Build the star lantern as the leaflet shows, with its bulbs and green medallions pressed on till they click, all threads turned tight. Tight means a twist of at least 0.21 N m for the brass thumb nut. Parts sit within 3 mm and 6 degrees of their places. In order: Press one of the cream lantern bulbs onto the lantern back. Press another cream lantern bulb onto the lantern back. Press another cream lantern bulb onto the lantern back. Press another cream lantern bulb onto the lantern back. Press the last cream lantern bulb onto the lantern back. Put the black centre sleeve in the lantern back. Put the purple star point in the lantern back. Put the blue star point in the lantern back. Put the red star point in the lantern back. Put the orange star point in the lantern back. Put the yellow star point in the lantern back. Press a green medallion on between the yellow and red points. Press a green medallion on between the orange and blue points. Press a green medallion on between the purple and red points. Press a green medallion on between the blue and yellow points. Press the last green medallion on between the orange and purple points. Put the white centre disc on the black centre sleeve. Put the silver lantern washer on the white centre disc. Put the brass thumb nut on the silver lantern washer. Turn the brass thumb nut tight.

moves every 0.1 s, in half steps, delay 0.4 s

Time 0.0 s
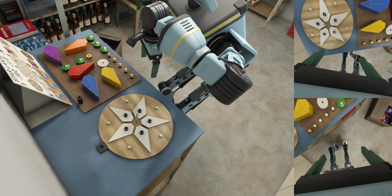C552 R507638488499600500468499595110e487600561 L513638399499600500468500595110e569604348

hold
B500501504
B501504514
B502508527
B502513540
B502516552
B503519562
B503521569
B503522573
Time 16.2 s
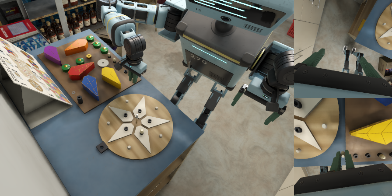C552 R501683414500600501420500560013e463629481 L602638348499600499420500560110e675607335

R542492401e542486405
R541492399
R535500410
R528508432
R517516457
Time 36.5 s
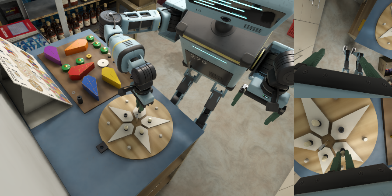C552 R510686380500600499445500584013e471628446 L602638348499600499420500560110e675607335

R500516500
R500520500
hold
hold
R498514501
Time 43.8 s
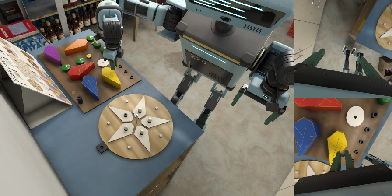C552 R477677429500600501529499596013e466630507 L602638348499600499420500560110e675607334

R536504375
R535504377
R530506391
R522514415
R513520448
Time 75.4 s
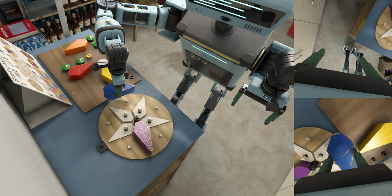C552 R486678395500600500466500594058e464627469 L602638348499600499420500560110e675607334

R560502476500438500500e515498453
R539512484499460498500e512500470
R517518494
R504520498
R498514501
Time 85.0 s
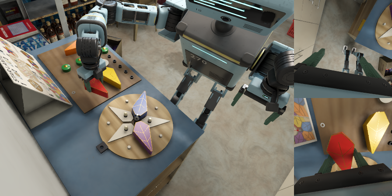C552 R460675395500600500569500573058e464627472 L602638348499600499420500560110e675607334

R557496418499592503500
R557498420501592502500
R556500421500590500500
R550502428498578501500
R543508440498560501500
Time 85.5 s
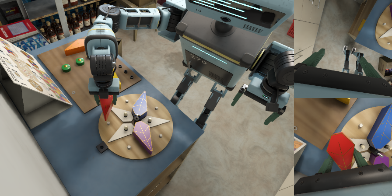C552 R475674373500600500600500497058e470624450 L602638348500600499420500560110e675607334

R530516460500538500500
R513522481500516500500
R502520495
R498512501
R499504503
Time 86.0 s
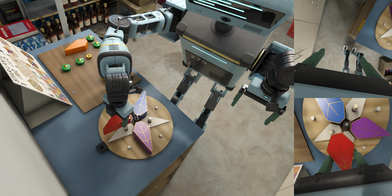C552 R489675354500600500571500430058e482624430 L602638348499600499420500560110e675607334

hold
hold
hold
R498510496498502501500
R497522495
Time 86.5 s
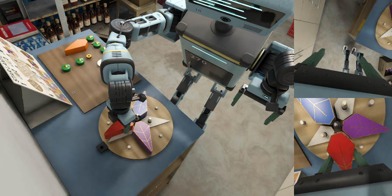C552 R491679351500600500566500425058e484626428 L602638348499600499420500560110e675607334

R499532498
R503536501
R504530503
R504520503
R501512502
R501506502
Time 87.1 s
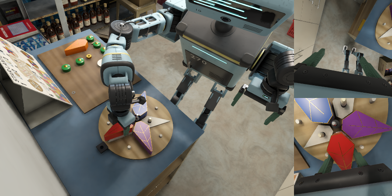C552 R491683351500600500566500425058e484628428 L602638348499600499420500560110e675607334

R500502500
hold
hold
hold
hold
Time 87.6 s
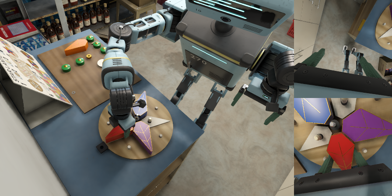C552 R491688351500600500566500425058e483630428 L602638348499600499420500560110e675607334

R503498501501498502500
R503502501
R502506499
R500510500
R500510500
R500508500
R500504500
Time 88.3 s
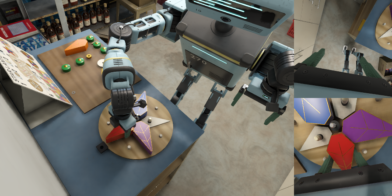C552 R492688351499600500566501425058e483630428 L602638348499600499420500560110e675607334

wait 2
R500502500498500501518
hold
R500502500500500500500
hold
R500490500
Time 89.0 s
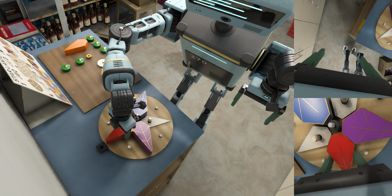C552 R492690351499600500566500425058e483631428 L602638348499600499420500560110e675607334

R500476500
R499458503
R496444506
R486444527e483466526
R470458554500498500500e465470552
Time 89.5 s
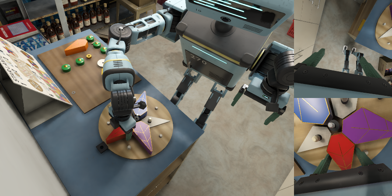C552 R492690351499600499566500425076e483631428 L602638348499600499420500560110e675607334

R451476585
R440490603
R435498615502498499500
R434500617502496499500
R435500619
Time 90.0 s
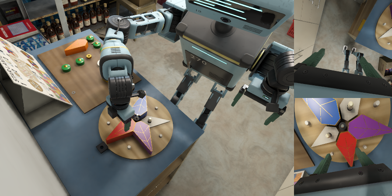C552 R488678357499600499567500426076e479624434 L602638348499600499420500560110e675608334

R435500619502498499500
R435500619e484506620
R434500617502498499500e493506616
R434500617e501512615
R435500617502498499500e508514607
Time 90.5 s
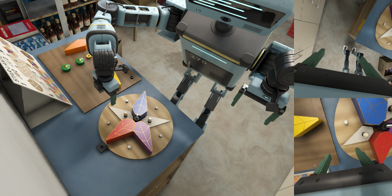C552 R472676387499600499568500427076e465625464 L602638348499600499420500560110e675607334

R435500617500496500500
R434500617
R436500618502498499500
R436500618502498499500
R435500617
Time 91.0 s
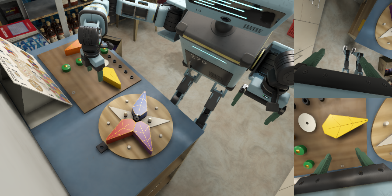C552 R454676419499600500570500428076e464627495 L602638348499600499420500560110e675607334

R435500619502498499500
R435500617
R436500614500498500500
R446504601
R461512576
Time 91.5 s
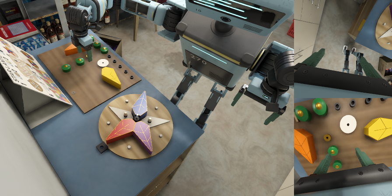C552 R436676450499600499571500430076e470633518 L602638348499600499420500560110e675607334

R475518545
R489520519501498502500
R497520504
R500514500
hold
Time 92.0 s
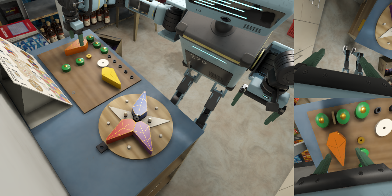C552 R421677477500600499572500431076e476636529 L602638348499600499420500560110e675607334

hold
hold
R498518496
R497534495
R498542496
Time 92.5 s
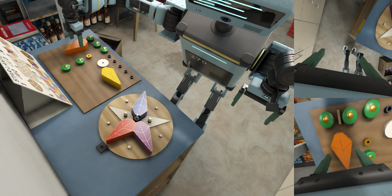C552 R419681480500600500573500432076e477636530 L602638348499600499420500560110e675607334

R497538499
R500526500
R500510500
hold
hold
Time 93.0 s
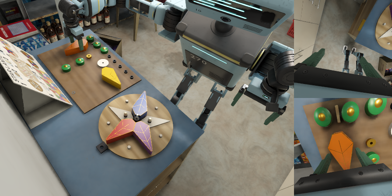C552 R419688479500600500573500432076e477636530 L602638348499600499420500560110e675607334

R500500500500500500460
R500500500500500500460
R500500500500500500460
R500500500500500500460
R500500500500500500490
R500500500500500500490
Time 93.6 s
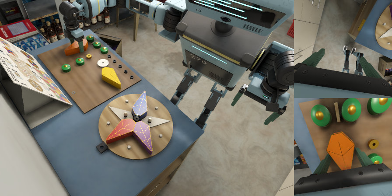C552 R419690479500600500573500431069e477637530 L602638348499600499420500560110e675607334

R500492500500500500490
R500476500
R506462495500498500500
R517454483500492500500
R537456461502478499500
R562468433502462499500
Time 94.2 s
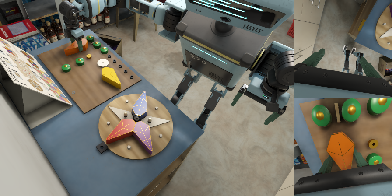C552 R419689479500600500573500432058e477637530 L602638348499600499420500560110e675607334

R581478413500450500500
R588484405499444498500
R592488404499442498500
R593490401499440498500
R593490401500440500500
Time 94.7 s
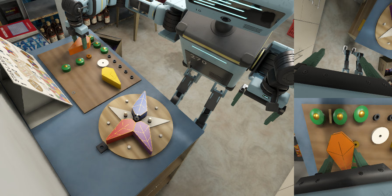C552 R429679469499600500585501448058e476636529 L602638348499600499420500560110e675607334

R591488402500440500500e469484435 Le500500500
R591488402499440498500e469480424
R591486402499442498500e471482414
R594490403501442497500e475482404
R594490403500440500500e479482395
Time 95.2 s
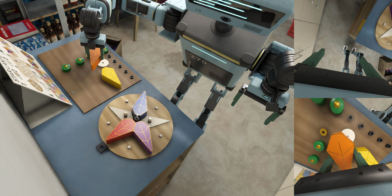C552 R454676443499600500600501500058e471634519 L602638348499600499420500560110e675607334

R594488403500440500500e487482387
R594488403500440500500e495482381
R592486404499442498500e505482378
R591488402497442499500e515480378
R592490404497440499500
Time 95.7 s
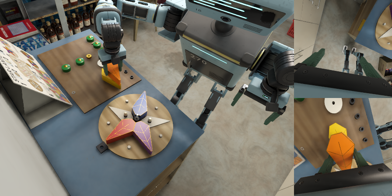C552 R479673417499600501585501553058e464629495 L602638348500600499420500560110e675607334

R592488404500440500500
R592488404500442500500
R594490403498442501500
R586496411497446499500e559490399
R572508427497456499500
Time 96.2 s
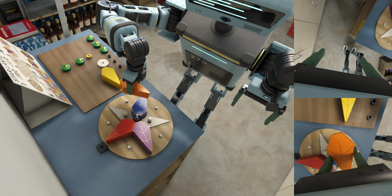C552 R504669392499600500544500590058e466624462 L602638348499600499420500560110e675607334

R549526448498468501500
R525546473500480500500
R508548489500488500500
R501538497
R500524500
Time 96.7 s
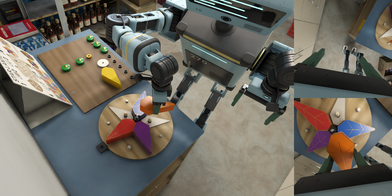C552 R526669369499600499497501600058e480622433 L602638348499600499420500560110e675607334

R500512500
R500506500
hold
hold
hold
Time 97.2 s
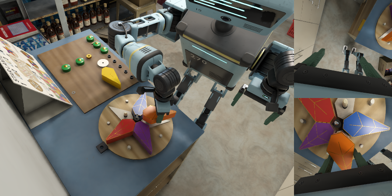C552 R528679367499600499490500599058e483628429 L602638348499600499420500560110e675607334

R497500504499500498500
R495502504
R497508504
R498516501
R497528499
R495534498
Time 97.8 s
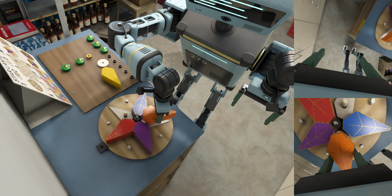C552 R528679367500600499490501599058e482629429 L602638348499600499420500560110e675607334

R496530500
R496520500
R497512499
hold
R500502500
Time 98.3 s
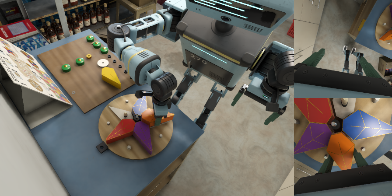C552 R527686367500600499490501599058e482632430 L602638348499600499420500560110e675607334

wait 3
R503500501
R503504501502502499500
R501508502
R500510500
R500512500
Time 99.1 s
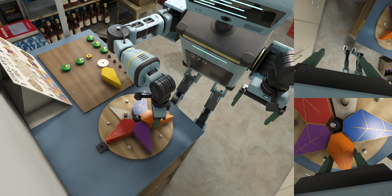C552 R526688367500600499490501599058e481633430 L602638348499600499420500560110e675607334

R500510500
hold
hold
R500500500
hold
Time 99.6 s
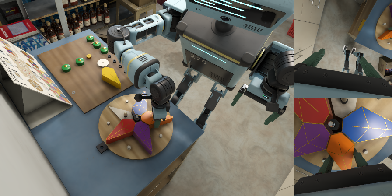C552 R527690367500600500491500600058e481635430 L602638348499600499420500560110e675607334

hold
hold
R500500500500500500518
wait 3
R500494500
R500482500
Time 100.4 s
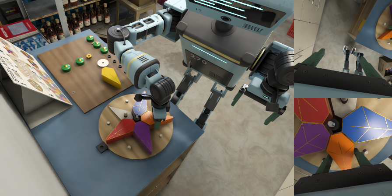C552 R527690367500600500491500600074e481635430 L602638348499600499420500560110e675607334

R498466501
R497450504500502500500
R490446511500508500500
R473456528500514500500
R456472547500522500500
R439484564500528500500
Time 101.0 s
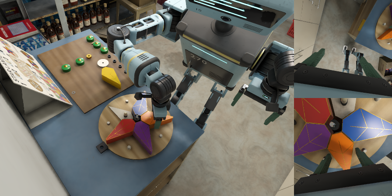C552 R527686367500600500491500600076e481633430 L602638348499600499420500560110e675607334

R430492573500532500500
R429498575502534499500e455498592
R430500577502536499500e462500593
R429500575500536500500e469498594
R429500575500534500500
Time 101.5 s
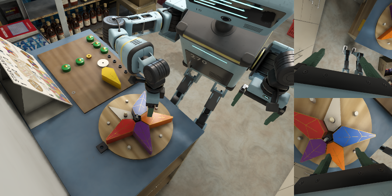C552 R518676377500600499507501600076e474628440 L602638348499600499420500560110e675607334

R429498575502534499500
R430498577503534501500
R430498577501534502500
R429500575500534500500
R429500575502534499500
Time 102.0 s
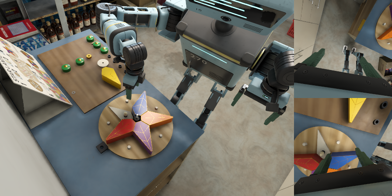C552 R499676397500600499538501592076e464628466 L602638348499600499420500560110e675607334

R436504570502532499500
R449510555501524502500
R465516539501514502500
R483520517
R495520504500502500500
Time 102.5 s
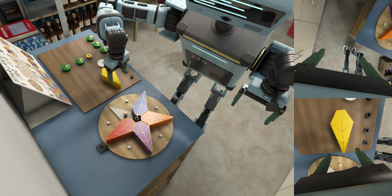C552 R480676417500600500565500576076e463631492 L602638348499600499420500560110e675607334

R500514500
R500508500
hold
hold
hold
